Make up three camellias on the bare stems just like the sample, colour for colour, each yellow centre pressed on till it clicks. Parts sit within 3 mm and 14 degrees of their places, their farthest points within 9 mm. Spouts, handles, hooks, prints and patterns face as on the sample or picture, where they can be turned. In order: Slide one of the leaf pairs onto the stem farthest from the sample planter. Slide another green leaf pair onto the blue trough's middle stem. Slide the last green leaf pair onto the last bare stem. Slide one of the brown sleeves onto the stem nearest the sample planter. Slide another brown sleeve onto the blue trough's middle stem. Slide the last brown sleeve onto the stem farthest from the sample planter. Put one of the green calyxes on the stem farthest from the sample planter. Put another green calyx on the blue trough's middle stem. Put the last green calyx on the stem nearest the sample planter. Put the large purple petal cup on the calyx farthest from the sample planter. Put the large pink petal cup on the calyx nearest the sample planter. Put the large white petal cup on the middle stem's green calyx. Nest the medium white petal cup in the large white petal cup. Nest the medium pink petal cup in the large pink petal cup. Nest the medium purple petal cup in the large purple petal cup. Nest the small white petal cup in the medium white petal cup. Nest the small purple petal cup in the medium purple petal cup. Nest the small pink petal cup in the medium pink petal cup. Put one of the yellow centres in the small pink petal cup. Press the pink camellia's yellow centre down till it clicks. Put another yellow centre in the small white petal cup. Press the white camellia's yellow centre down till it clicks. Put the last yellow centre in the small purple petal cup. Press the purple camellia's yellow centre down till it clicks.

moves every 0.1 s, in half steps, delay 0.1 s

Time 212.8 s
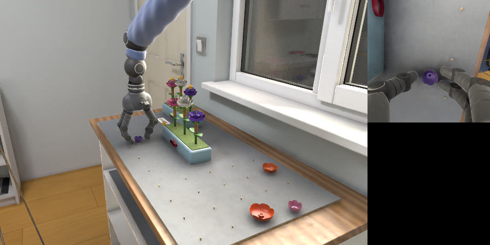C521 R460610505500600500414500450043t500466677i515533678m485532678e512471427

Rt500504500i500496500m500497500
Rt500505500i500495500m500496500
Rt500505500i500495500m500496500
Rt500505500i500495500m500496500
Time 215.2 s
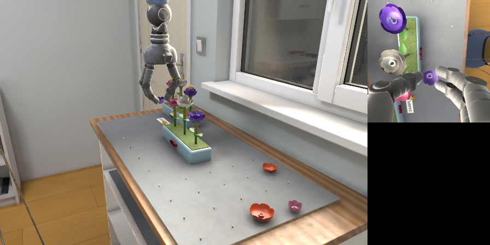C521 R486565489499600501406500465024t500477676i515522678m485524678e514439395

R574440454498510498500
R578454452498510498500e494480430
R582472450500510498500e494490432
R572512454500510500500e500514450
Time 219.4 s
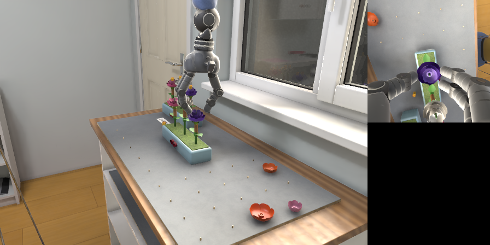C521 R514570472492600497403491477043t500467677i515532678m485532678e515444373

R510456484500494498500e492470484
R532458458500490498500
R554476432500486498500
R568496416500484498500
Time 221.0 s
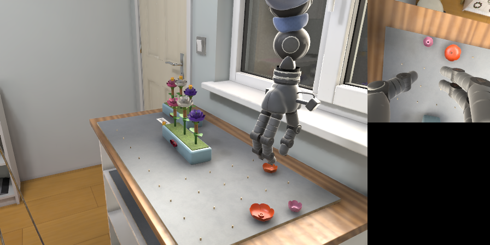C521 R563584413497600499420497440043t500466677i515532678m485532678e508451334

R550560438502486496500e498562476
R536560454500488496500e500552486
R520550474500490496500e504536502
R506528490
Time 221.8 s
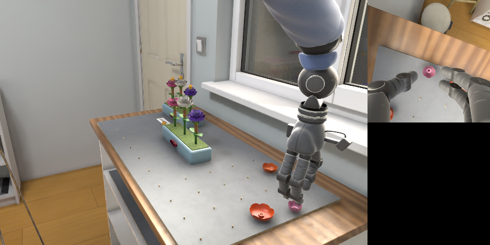C521 R574600400500600500427500432043t500466677i515532678m485532678e508463329

R494518506
R492538508500500498500
R492546506
R496538504
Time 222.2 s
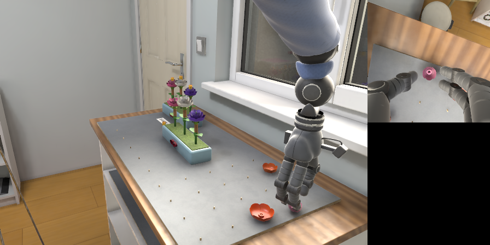C521 R573607401500600500427500432043t500466677i515532678m485532678e509467331

R496522502
hold
hold
hold
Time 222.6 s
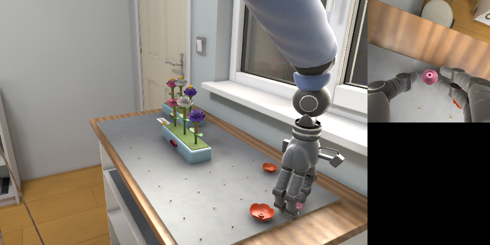C521 R573610402500600500427500432043t500466677i515532678m485532678e509469332

R498496500t500504500i500495500m500496500
Rt500505500
Rt500505500i500494500m500496500
Rt500505500i500494500m500496500
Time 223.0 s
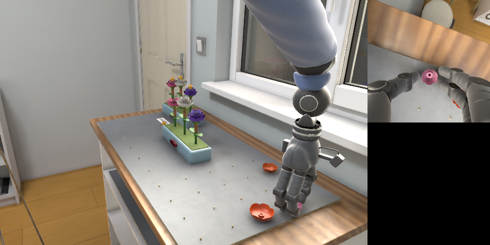C521 R573610402500600500427500432035t500471677i515528678m485529678e509469331

Rt500505500i500494500m500496500
Rt500505500i500494500m500496500
Rt500505500i500494500m500496500
Rt500500499i500499500m500496501
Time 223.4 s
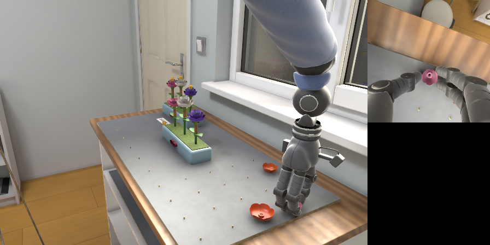C521 R573610402500600500427500432026t500475677i515523679m485524678e509469331

Rt500499499m500496500
Rt500499500m500495500
Rt500501500i500497499m500499500
Rt500505499i500495498m500499499
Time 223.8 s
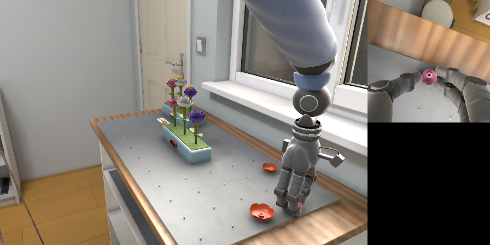C521 R573610402500600500427500432026t500474677i515522679m485521678e509469331

R498494500t500505499i500496499
R498482500
R494464504t500503499
R484442520500502500500e498474498
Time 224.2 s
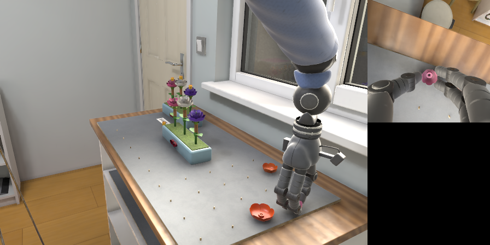C521 R573608401500600500427500432024t500475676i515522678m485522678e509468331

R470430540500504500500m500498500e500468504
R458428558500506500500e504474514
R450436568500506502500t500503499i500496499e508478524
R446442576500506502500t500504499
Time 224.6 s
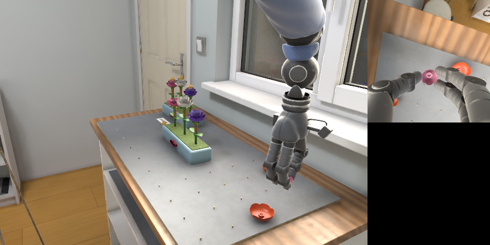C521 R567594411501600500425501434024t500475676i515522678m485522678e508462330

R444446578500506502500
R444448578500506500500m500498499
R444450578500506500500e512480542
R442454580500506502500e512478544
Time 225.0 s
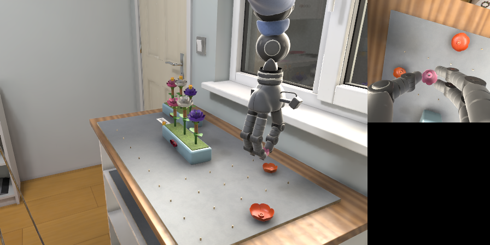C521 R554582429501600500422501438024t500475676i515521678m485522678e510455338

R440456580500506502500e514486550
R440456582500508502500e514486554
R442458582500508502500e512482552
R440460582500506502500
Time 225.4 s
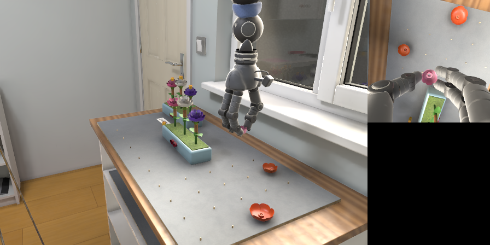C521 R543574445501600500419501442024t500475676i515521678m485522678e512452346

R440460582500506500500e510480560
R440462584500506500500e506456570
R438464584500506502500e504454576
R438466586500506502500e506474574
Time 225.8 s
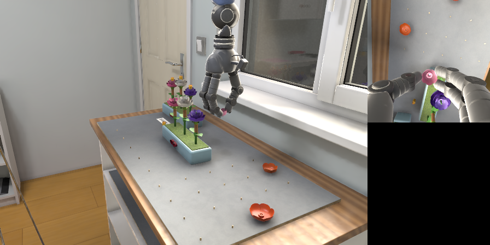C521 R530566462501600500416501446024t500475676i515521678m485522678e514445360

R440470584500506500500e506488570
R440472584500506500500e504490572
R438472586500506502500e500486578
R436476586500506502500e492464586
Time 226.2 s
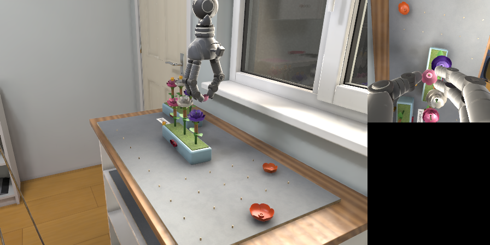C521 R516560483500600499413500450024t500475676i515521678m485522678e514438381

R436480586502506500500e488462588
R436484586500506500500e490482586
R438494586500506500500e492502586
R440510584500506500500
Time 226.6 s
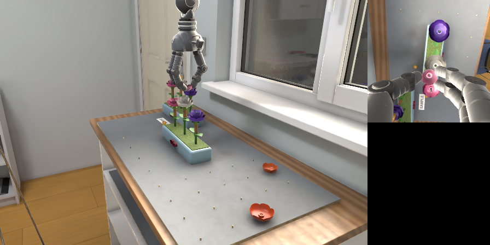C521 R503557501501600499411500454024t500475676i515521678m485522678e512433401

R446524576502506500500
R462536548502504500500
R480538522502504500500
R492524506
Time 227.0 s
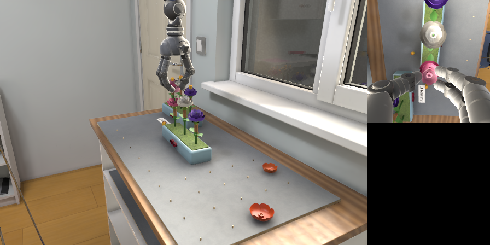C521 R495563512501600499410500457024t500475676i515521678m485522678e511437412

hold
R498498500
hold
hold
R498502504498502504500
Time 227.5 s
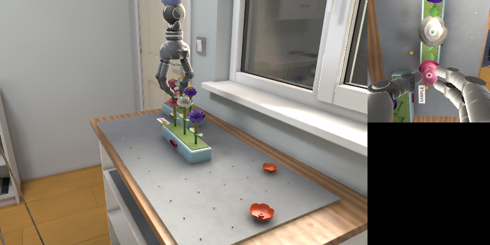C521 R495566513500600500409501458024t500475676i515521678m485522678e511439413

R498506504498506508500
hold
R498500500
hold
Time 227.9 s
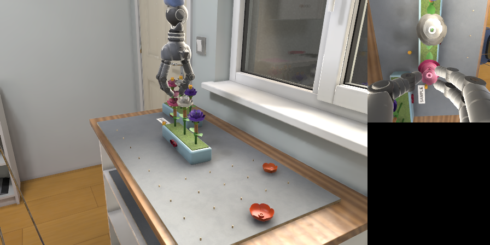C521 R495567513497600499408497461024t500475676i515521678m485522678e512441414

hold
R496500500
R496504500
R496508500
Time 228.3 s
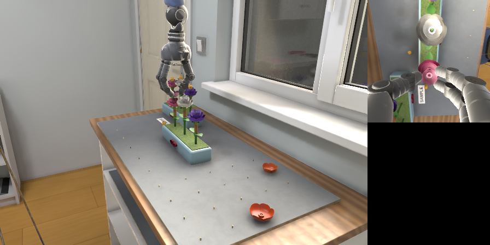C521 R495567513497600499408497460024t500475676i515521678m485522678e512441413

R496510500
R496510500
R496508500
hold
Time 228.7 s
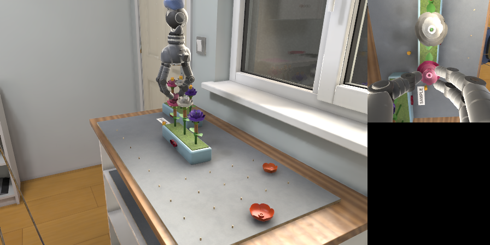C521 R495569513497600499408497460024t500475676i515521678m485522678e512443414

hold
hold
Rt500502499i500498499m500499500
Rt500499500i500499500m500499500
Rt500498500i500502500m500502500
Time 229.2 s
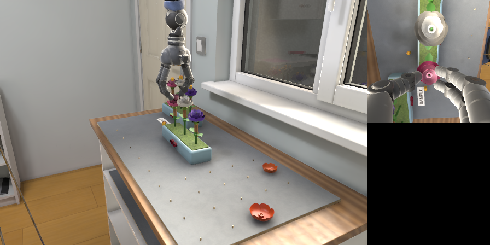C521 R495570513497600499408497460024t500475676i515522678m485522678e512443414

Rt500497500i500503500m500503500
Rt500496500i500505500m500505500
Rt500495500i500508500m500507500
Rt500497500i500506500
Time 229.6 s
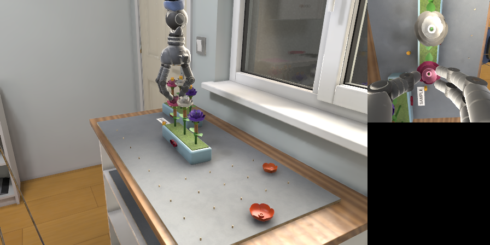C521 R495570513497600499408497460030t500472676i515524678m485524678e512443414

Rt500498500
hold
hold
R496488504498498500500
R494468510498492500500e492476512
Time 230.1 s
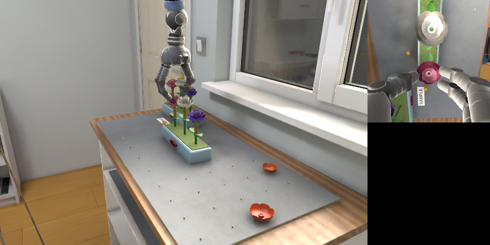C521 R495570513497600499408497460039t500469677i515530678m485530678e512443414

R484468528498484500500
R472490552496474500500
R464518570496466500500
R466534572496464500500
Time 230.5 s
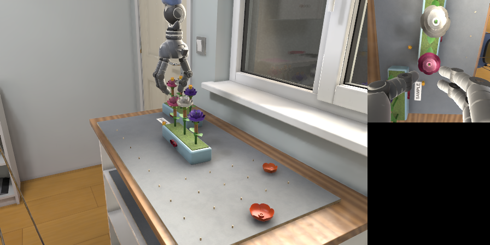C521 R492566519497600497414496450039t500469677i515530678m485530678e509439422

R468544564496464500500
R468550558496466500500e470524584
R470554554498466500500e468526582
R472558554498466498500
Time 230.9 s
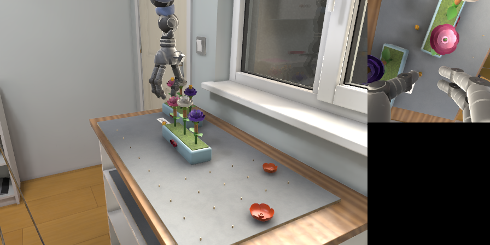C521 R485577534497600492432492427039t500469677i515530678m485530678e501445445

R474562548496466498500
R476568542496466498500
R482566532498468498500
R486560520500472498500
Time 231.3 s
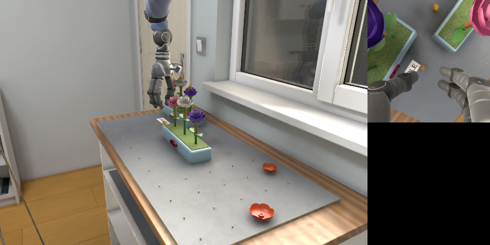C521 R480589543499599489450490414039t500469677i515530678m485530678e495451458

R494540508500482498500
R496518502500492498500
hold
hold
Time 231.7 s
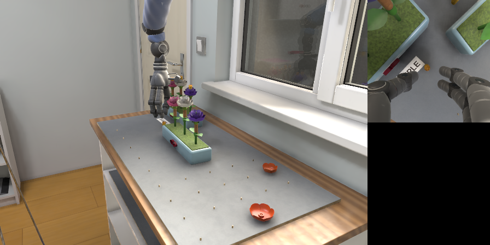C521 R479599546502599488463490408039t500469677i515530678m485530678e492456464

hold
R498520502t500505500i500494500m500495500
R498542502
R498550500t500505500i500494500m500495500
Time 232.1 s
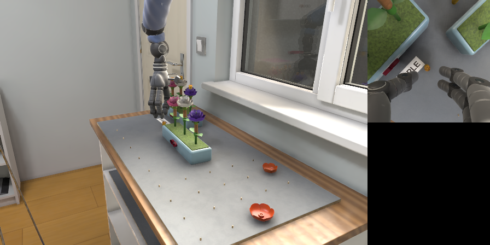C521 R479600546502599488463490408038t500469677i515529678m485529678e492457464

R498538500t500504499i500496499m500497499
R498522500502500500500t500516494i500487495m500488496
Rt500506498i500495498m500496499
Rt500514495i500488496m500489497
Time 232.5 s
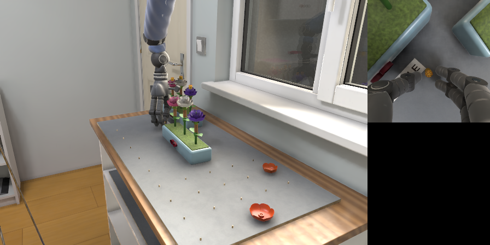C521 R479609546502599488463490408022t500477675i515521677m485523677e492463465

Rt500492504i500506503m500505503
Rm500505502
Rt500489504i500508503
Rt500496501i500504501
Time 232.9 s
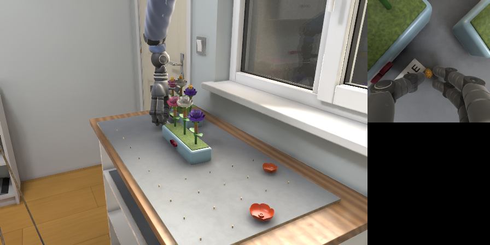C521 R479609546502599489463490408018t500479676i515520677m485520677e492463465

Rt500502500i500498500m500498500
R496498502t500507498i500494498m500495499
R494498502t500502500i500498500m500499500
Rt500508497i500493498m500494498
